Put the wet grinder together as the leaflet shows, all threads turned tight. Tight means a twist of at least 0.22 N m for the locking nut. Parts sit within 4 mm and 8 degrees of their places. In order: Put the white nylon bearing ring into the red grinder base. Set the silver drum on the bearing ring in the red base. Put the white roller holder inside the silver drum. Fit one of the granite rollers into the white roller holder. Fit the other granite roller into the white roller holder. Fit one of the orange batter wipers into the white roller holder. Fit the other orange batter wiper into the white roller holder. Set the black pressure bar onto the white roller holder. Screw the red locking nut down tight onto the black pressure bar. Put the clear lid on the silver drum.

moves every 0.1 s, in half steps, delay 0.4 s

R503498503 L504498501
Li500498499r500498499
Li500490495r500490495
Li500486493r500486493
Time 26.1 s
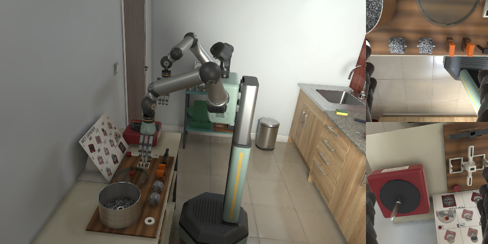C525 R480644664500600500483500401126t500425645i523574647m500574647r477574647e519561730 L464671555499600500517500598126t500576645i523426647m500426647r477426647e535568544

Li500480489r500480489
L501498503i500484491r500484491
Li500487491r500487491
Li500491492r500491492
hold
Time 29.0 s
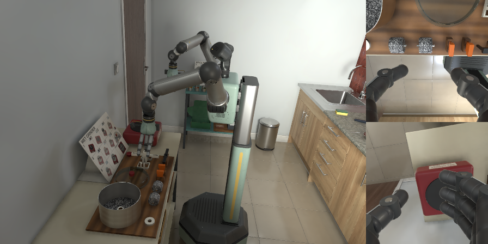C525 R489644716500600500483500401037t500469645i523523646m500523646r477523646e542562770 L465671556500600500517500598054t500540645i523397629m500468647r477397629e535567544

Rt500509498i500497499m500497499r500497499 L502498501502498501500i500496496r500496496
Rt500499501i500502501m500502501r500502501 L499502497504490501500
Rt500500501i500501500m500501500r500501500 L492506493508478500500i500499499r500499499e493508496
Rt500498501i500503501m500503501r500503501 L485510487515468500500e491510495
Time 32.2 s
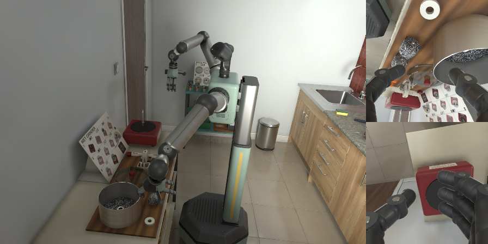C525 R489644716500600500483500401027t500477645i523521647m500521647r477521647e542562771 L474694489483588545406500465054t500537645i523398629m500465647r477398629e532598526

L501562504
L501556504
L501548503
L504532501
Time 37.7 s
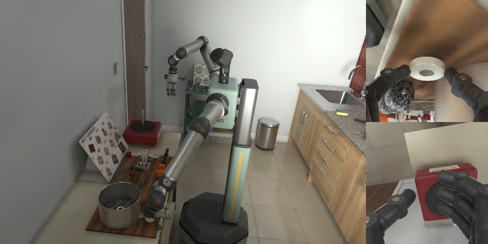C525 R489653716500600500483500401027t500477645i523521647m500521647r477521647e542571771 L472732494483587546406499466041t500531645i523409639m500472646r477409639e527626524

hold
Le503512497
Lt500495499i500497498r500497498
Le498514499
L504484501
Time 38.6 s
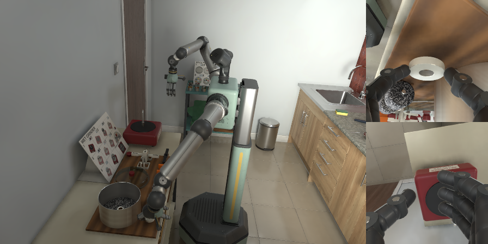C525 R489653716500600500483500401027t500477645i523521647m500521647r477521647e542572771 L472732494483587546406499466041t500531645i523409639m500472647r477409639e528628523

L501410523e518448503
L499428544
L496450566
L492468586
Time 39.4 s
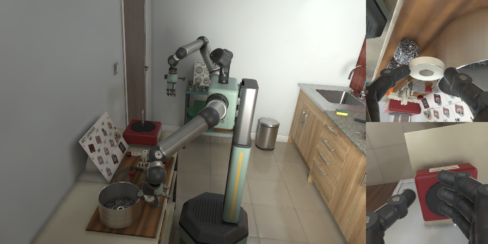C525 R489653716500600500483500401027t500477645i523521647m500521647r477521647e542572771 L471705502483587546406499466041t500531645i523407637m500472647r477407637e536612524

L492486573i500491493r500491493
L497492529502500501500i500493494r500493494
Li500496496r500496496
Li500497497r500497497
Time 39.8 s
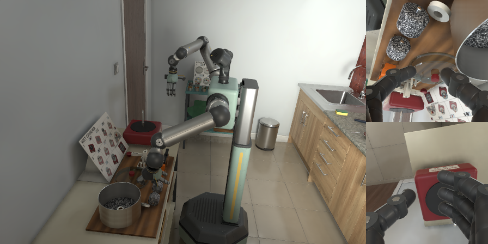C525 R489653716500600500483500401027t500477645i523521647m500521647r477521647e542571771 L467701524483587545406499466029t500526644i523407637m500479646r477407637e547609523

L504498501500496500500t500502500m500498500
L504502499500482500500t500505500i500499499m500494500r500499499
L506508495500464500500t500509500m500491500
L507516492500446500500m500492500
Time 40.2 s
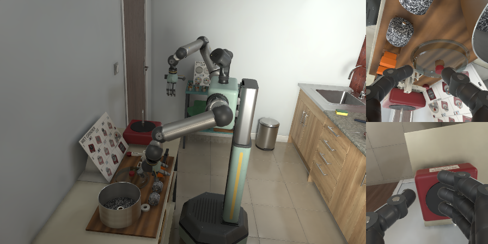C525 R489653716500600500483500401027t500477645i523521647m500521647r477521647e542572771 L466699533483587546406499466035t500527645i523399630m500475647r477399630e549609523

L507520490500434500500t500506500
L507520490500430500500
L507520490500430500500
L507522490500430500500
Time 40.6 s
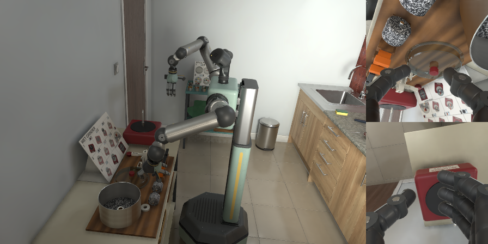C525 R489653716500600500483500401027t500477645i523521647m500521647r477521647e542572771 L466700532477587543412500453043t500531645i523398629m500470647r477398629e554609522

L505522491498428499500
L505520491498428499500
L505520491500430500500
L505522491500430500500
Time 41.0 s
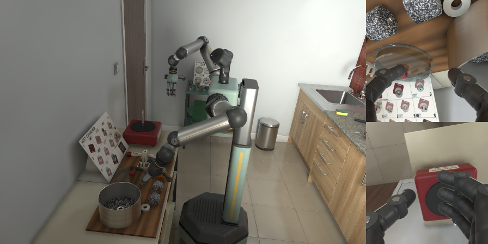C525 R489653716500600500483500401027t500477645i523521647m500521647r477521647e542572771 L467705529459587527445500417053t500536645i523398629m500466647r477398629e566610522

L504522493500428500500
L502522494499430502500
L502524492499432502500
L502534492500444500500
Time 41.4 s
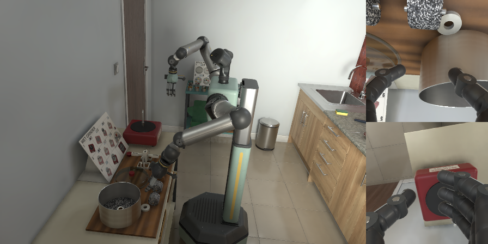C525 R489653716500600500483500401027t500477645i523521647m500521647r477521647e542572770 L467710527451587503495500400053t500536645i523398629m500465647r477398629e569611523

L502544492498460499500
L502550494498478499500
L503548497
L506528500
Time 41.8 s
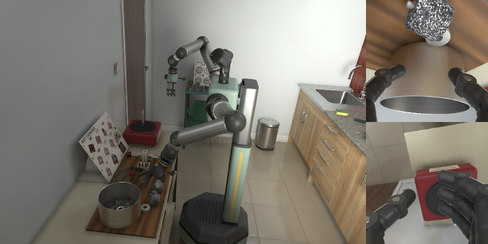C525 R489653716500600500483500401027t500477645i523521647m500521647r477521647e542572770 L467715524456587479545501411053t500536645i523398629m500465647r477398629e563616521

L504506501
hold
hold
hold
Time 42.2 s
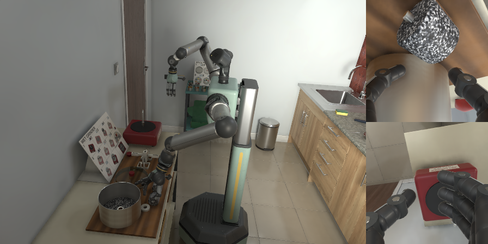C525 R489653716500600500483500401027t500477645i523521647m500521647r477521647e542572771 L467726522461587470561500421053t500536645i523398629m500465647r477398629e554621519

hold
L500498500
hold
hold
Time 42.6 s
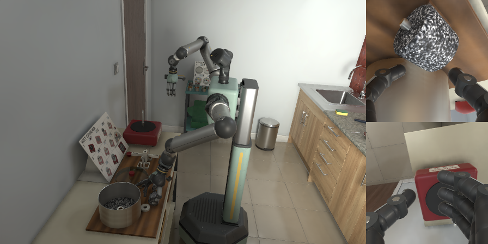C525 R489653716500600500483500401027t500477645i523521647m500521647r477521647e542572771 L468727523461587470561500421053t500536645i523398629m500465647r477398629e554621519

L500500500
L495514494
L491530489
L488534486
L489530488
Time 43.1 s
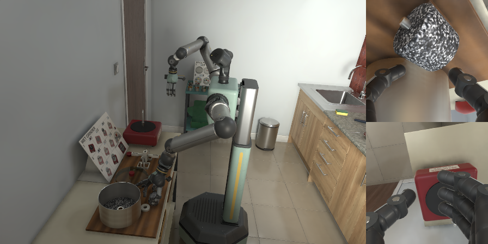C525 R489653716500600500483500401027t500477645i523521647m500521647r477521647e542572771 L467727522461587470561500421053t500536645i523398629m500465647r477398629e554622519

L492522493501500503500
L493516496
L497508497
hold
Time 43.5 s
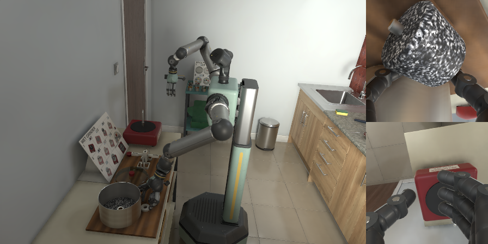C525 R489653716500600500483500401027t500477645i523521647m500521647r477521647e542572771 L465734520461587470561500421053t500536645i523398629m500465647r477398629e551624519

hold
Lt500501500
Lt500499500m500502500
Lt500495500m500505500
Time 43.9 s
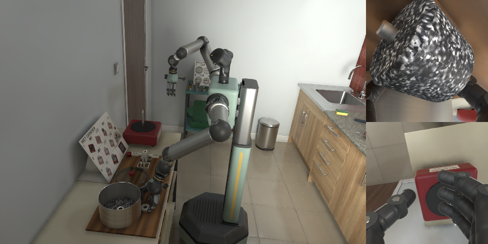C525 R489653716500600500483500401027t500477645i523521647m500521647r477521647e542572771 L463736519460587470561501421053t500536645i523398629m500465647r477398629e549626519

hold
Lm500505500
Lt500495500m500505500
Lm500505500
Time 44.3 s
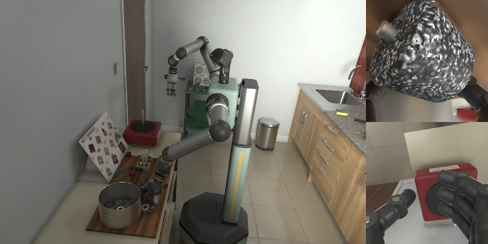C525 R489653716500600500483500401027t500477645i523521647m500521647r477521647e542572770 L463736519461587470561501421053t500536645i523398629m500466647r477398629e548626519

Lt500495500m500505500
Lm500505500
hold
Lt500497500m500504499
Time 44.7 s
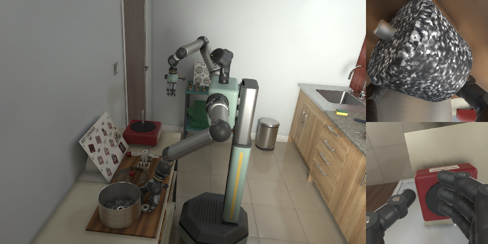C525 R489653716500600500483500401027t500477645i523521647m500521647r477521647e542572770 L464736518461587470562501421048t500534645i523398629m500469647r477398629e549626519

Lt500494499i500505504m500509498r500505504
Li500506505r500506505
Lt500493499i500506505m500509498r500506505
L503502505i500506505r500506505
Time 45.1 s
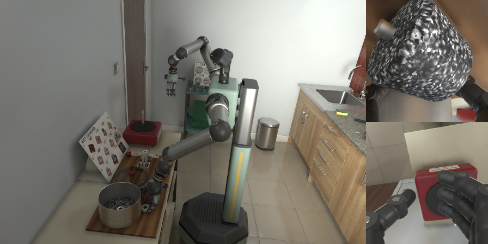C525 R489653716500600500483500401027t500477645i523521647m500521647r477521647e542572770 L463736518460587470561501421046t500534645i523398629m500471647r477398629e549626519

Li500506505r500506505
Li500507505r500507505
L503500503i500507504r500507504
hold
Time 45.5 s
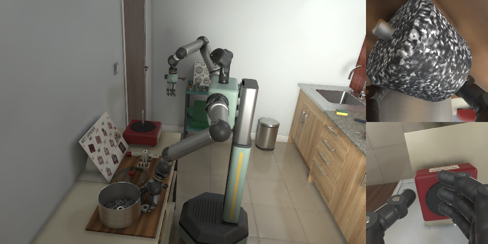C525 R489653716500600500483500401027t500477645i523521647m500521647r477521647e542572770 L463736518460587470561501421044t500533645i523403634m500472647r477403634e548626519

L503498503i500505503r500505503
L504492499i500507504r500506503
L508484496
L508472494e517494499
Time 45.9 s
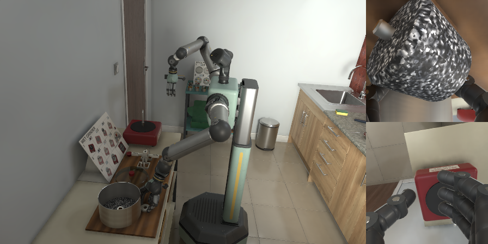C525 R489653716500600500483500401027t500477645i523521647m500521647r477521647e542572770 L463736518460587470561501421043t500533645i523410639m500472647r477411640e549626519

L508462494
L506456495
L504456495
L501468498
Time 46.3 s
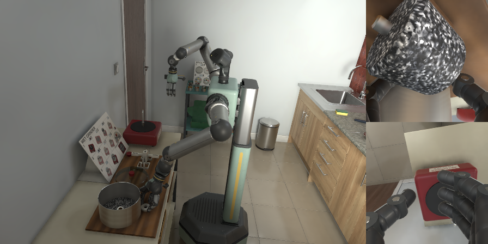C525 R489653716500600500483500401027t500477645i523521647m500521647r477521647e542572771 L464735518460587471561501421043t500533645i523416642m500472647r477416642e550625519

hold
hold
hold
L506476500
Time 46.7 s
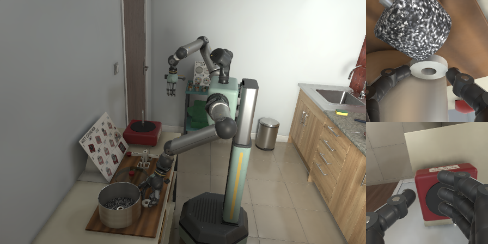C525 R489653716500600500483500401027t500477645i523521647m500521647r477521647e542571771 L465726517460587471560501420043t500533645i523417643m500472647r477416642e554622519

L512454502
L513438511t500495499i500499500m500507498r500501501
L513432519i500499499
L509430532500500500500i500498499r500498499
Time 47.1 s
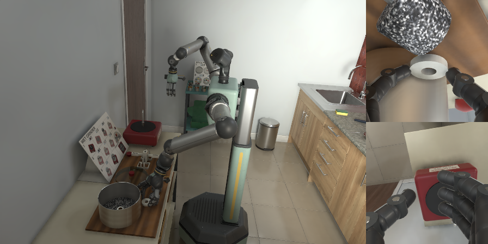C525 R489653716500600500483500401027t500477645i523521647m500521647r477521647e542571771 L465725517460587471560501420043t500533645i523417643m500472647r477416642e555622519

L503436545500504500500
L497452564501514498500
L492468579501522498500e484514497
L490476593500528500500e476520497
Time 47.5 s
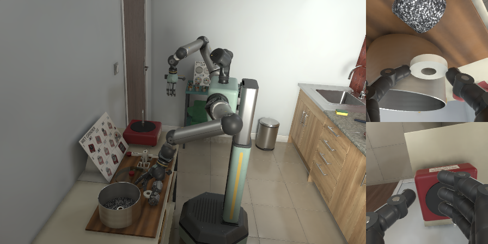C525 R489653716500600500483500401027t500477645i523521647m500521647r477521647e542571771 L468712520460587471561501421043t500533645i523416642m500472647r477416642e560617520

L488478597500528500500e470520495
L487480603500530500500e458526495
L485480602500530500500
L485480602500530500500i500499499r500499499
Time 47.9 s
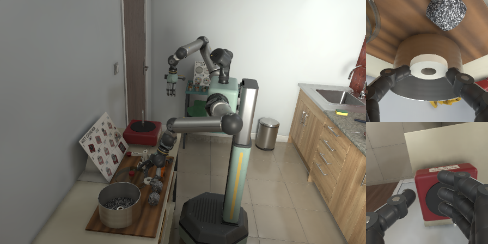C525 R489653716500600500483500401027t500477645i523521647m500521647r477521647e542572770 L466703534457587476551501414043t500533645i523415641m500472647r477415641e560617520

L487480603500530500500
L487480601500530500500
L487480594500528500500
L492486565500518500500
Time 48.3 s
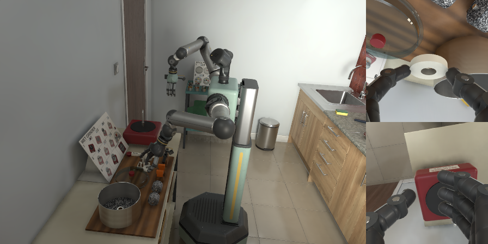C525 R489653716500600500483500401027t500477645i523521647m500521647r477521647e542572770 L463699556453587486531501405043t500533645i523415641m500472647r477415641e552622519

L496492532500508500500
L500494515502504501500
L502496513502504501500
L502498515500504500500
